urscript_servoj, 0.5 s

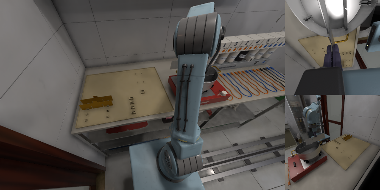R joints 0 26 -39 83 -11 93 23, 518 -222 301, -1 0 -100, -100 0 1, 2. Torso joints 465. Base. Head -12 51. Camera 15 169 647, 62 -13 -77, -21 -98 0
servoj([-0.0044, 0.4496, -0.6857, 1.4462, -0.1978, 1.6155, 0.3974])
rq_move(248)
set_torso([0.465])
set_base([0.000, 0.000, 0.0000])
set_head([-0.2082, 0.8817])

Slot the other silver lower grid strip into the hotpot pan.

servoj([0.2264, 0.6004, -0.6510, 1.2268, -0.1730, 1.7134, 0.2113])
rq_move(255)
